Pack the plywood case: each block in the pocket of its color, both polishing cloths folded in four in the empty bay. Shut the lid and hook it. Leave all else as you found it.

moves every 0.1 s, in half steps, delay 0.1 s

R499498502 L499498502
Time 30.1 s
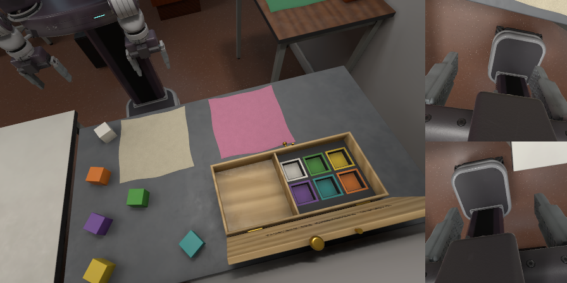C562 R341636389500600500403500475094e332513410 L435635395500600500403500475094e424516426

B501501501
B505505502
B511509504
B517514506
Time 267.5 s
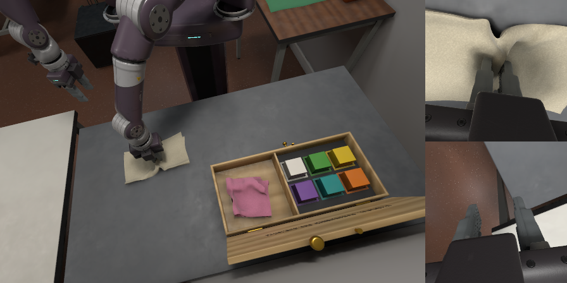C562 R376636372499600499493499400044e393515397 L433675324500600500404500472013e460564359

L505512511501500498494
hold
hold
L504500505500500500500
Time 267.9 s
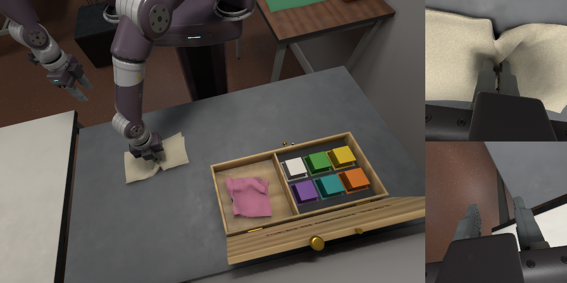C562 R376636372499600499493499400044e393515397 L433675325500600500404500472009e460564359

L504500508
L503500507503500499500
hold
hold
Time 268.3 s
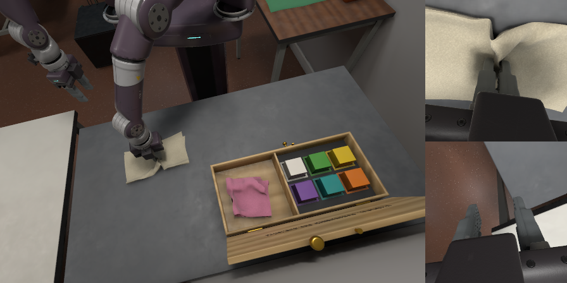C562 R375636372499600499493499400044e393515397 L433675326500600501404501472008e460563359

hold
L503502502
L504504501500498500503
L504502501
L503502499500500500514
hold
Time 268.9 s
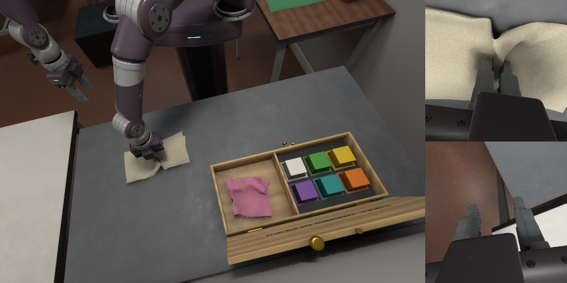C562 R376636372499600499493499400044e393515397 L433675325500600501404500472022e460563359

L503504499500500500512
L503506499
L503506499500500500511
hold
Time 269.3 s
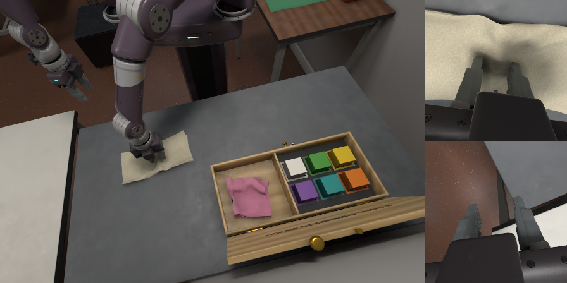C562 R376636372499600499493499400044e393515397 L433675325500600501404500472045e460564359

L504504501500500500512
hold
L503506499
hold
hold
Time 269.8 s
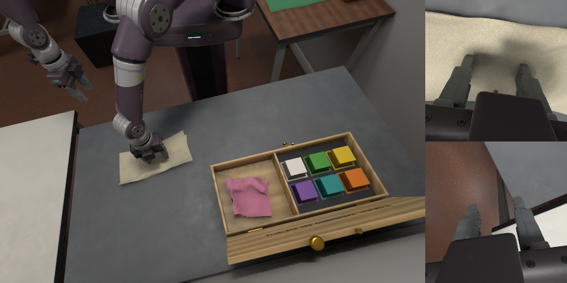C562 R375636372499600499493499400044e393515397 L433675325500600501404500472056e460564359

L500490500
L496482499501498498500
L487484498498496499500
L481492499498494499500
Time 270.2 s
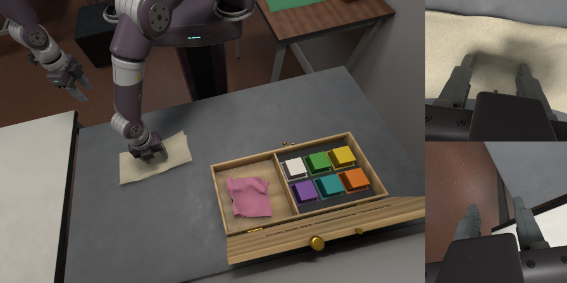C562 R375636371499600499493499400044e393515397 L432673324500600501404501471057e460562360

hold
L497500501
L500498500499500502500
L502498501
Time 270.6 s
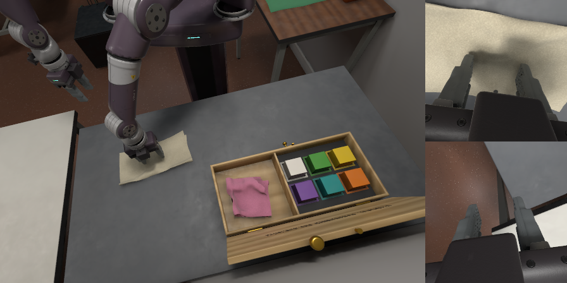C562 R375636372499600499493499400044e393515397 L430673324501600501405501469057e459563360

hold
L502500501
L502508501
L503516502
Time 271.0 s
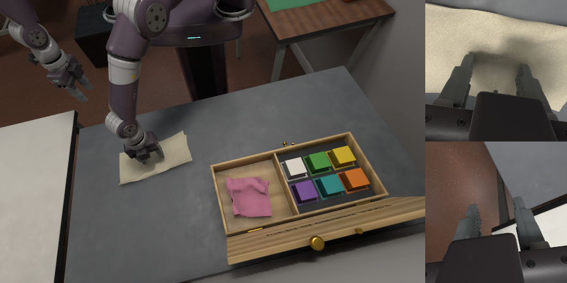C562 R375636372499600499493499400044e393515397 L429673324500600500405500469057e459564360

L503520502
L502518501
L504520505
L504516505
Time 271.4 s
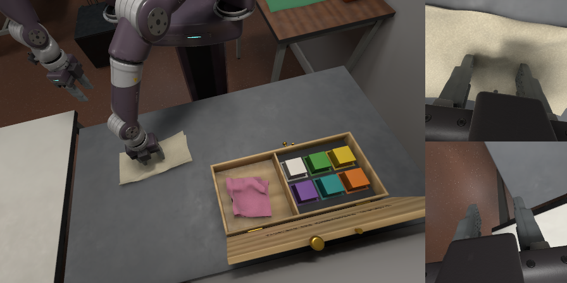C562 R376635372499600499493499400044e393515397 L429675324500600500405500469057e459566360

L505514503
hold
L504512505
hold
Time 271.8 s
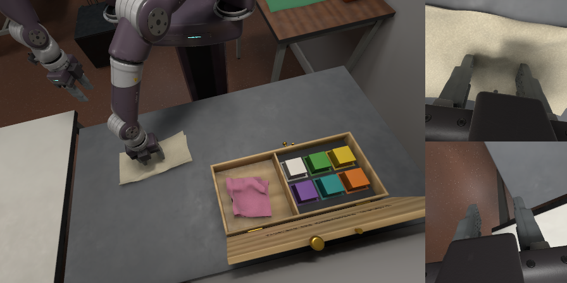C562 R376636372499600499493499400044e393515397 L429675324500600500405500469057e459565360

hold
L504512505500500500490
L504510505500500500490
L503512507501500498490
L504512508503500499490
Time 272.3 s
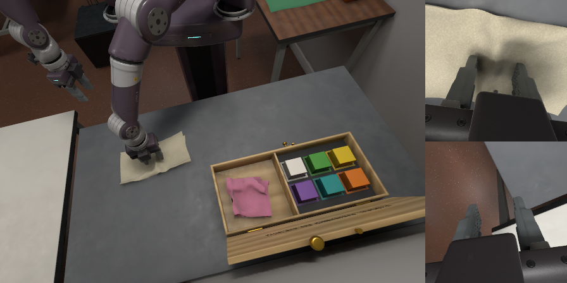C562 R376636372499600499493499400044e393515397 L429675324500600500405500469047e459565360

L503512509502500501490
hold
L503512509501500498490
L503512509501500498490
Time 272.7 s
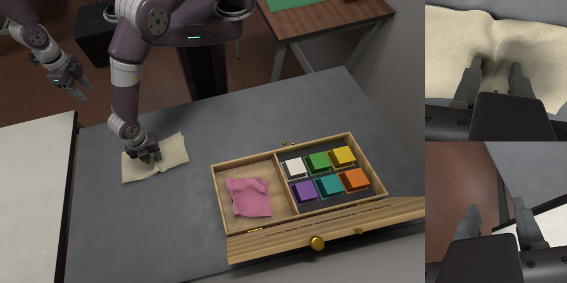C562 R376636372499600499493499400044e393515397 L429675324500600500405500469027e458565360

L503512509500500500490
L504512508502500501490
L505512506503500499491
L505512506501500498491
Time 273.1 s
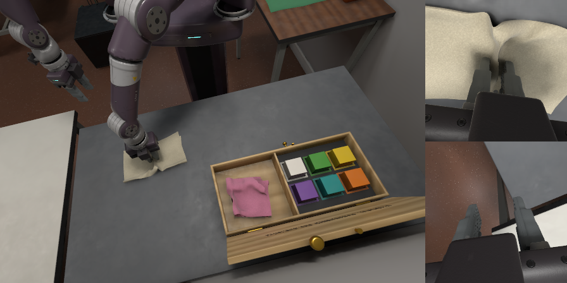C562 R376636372499600499493499400044e393515397 L429675325499600500405500469011e458565360

L504512505500500500495
L504512505500500500495
hold
hold
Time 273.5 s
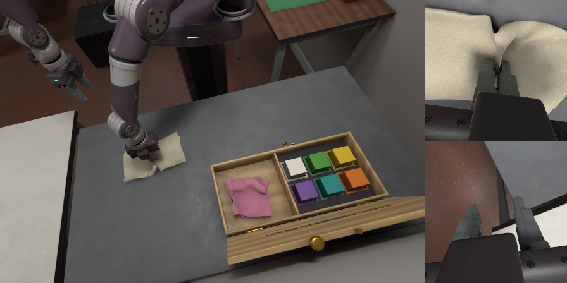C562 R376636372499600499493499400044e393515397 L429675325500600500405500469009e458565360

hold
L503498502
L504498505
L504498505
L504494505
hold
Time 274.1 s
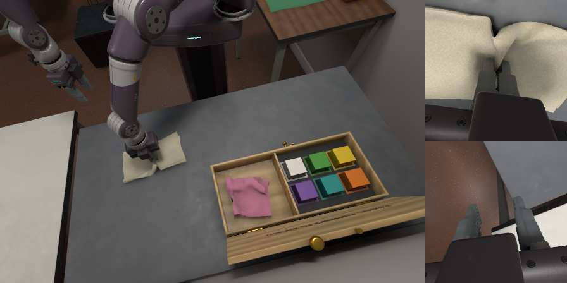C562 R375636372499600499493499400044e393515397 L429675326500600500405500469008e459564360

hold
hold
hold
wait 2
L503488502
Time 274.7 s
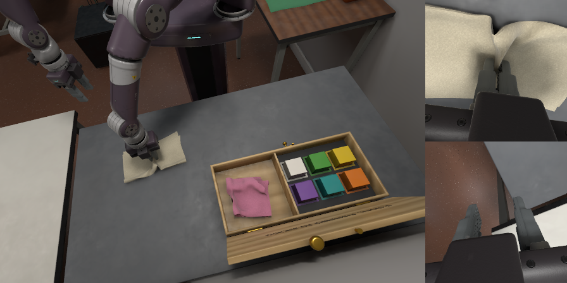C562 R375636372499600499493499400044e393515397 L429674326500600500405500469008e458564360

L504476505
L502470504
L502468501
L502468501501500498500
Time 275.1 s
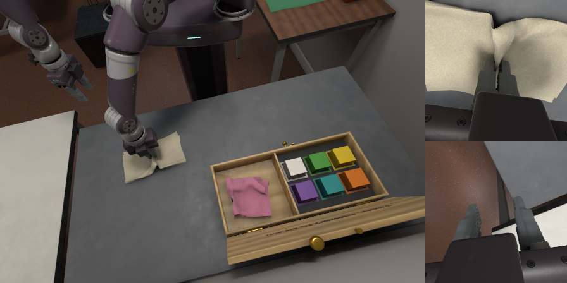C562 R375636372499600499493499400044e393515397 L429668326500600500405500469008e459558361

L503472502
L502482501
hold
L502498501
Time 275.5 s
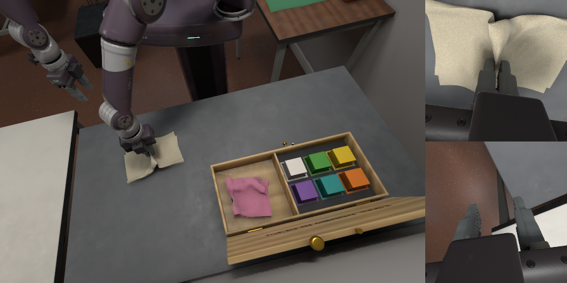C562 R375636372499600499493499400044e393515397 L430665326500600500405501469008e459556362

hold
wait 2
L503486502
L503474502
L503466502
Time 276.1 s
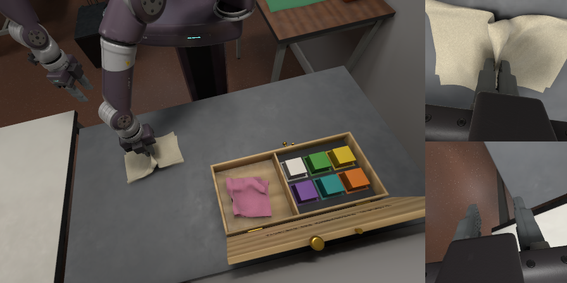C562 R375636372499600499493499400044e393515397 L430663326500600500405500469008e460553362

L502462504
L502460501
L502460501
L502464501
